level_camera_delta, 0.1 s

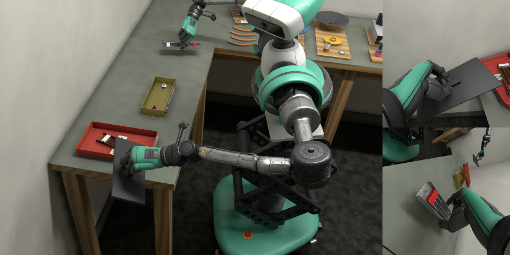R -11 991 1757, -50 86 -3, 6 0 -100, 25, tips 15 19 124, 15 74 125, 6 43 65, -10 41 58, -21 41 52. L -154 908 848, -46 86 22, 89 46 9, 11, tips 16 -33 124, 24 -59 125, 6 -59 125, -10 -43 55, -22 -42 50. Base. Camera 1850, 2 66 75, 100 -3 0

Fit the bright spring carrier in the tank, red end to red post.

R494474471500516499485t501519496i502481496m500501498r499501499l500500500 L500499500500500500489t502482494i498509497m500509496r500500500l500500500 B500500500
